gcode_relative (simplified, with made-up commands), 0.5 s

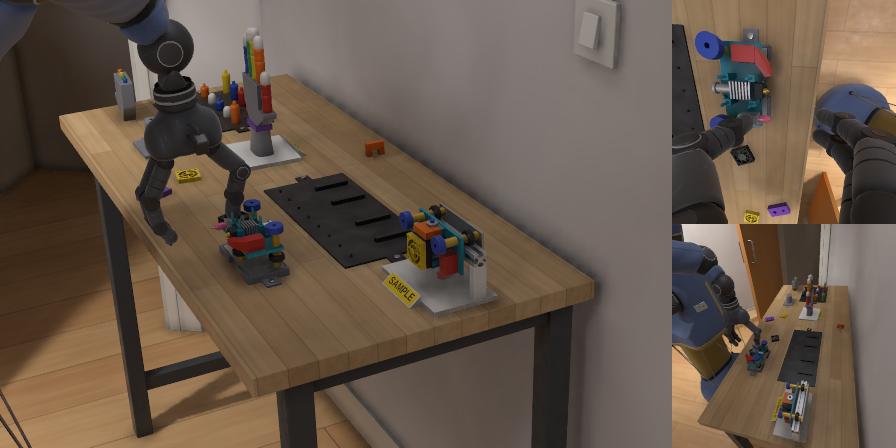R 536 -147 75, 8 2 -100, -98 -21 -8, 80, tips 0 -52 175, 15 51 178, -15 51 178. Base. Camera 450 -1667 759, 17 89 -42, 98 -21 -5

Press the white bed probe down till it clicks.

G91 G1 X-0.2 Y2.0 Z-1.2 A0.0 B0.0 C0.0 S83.2
M100 (thumb) 0.0 -1.3 1.5
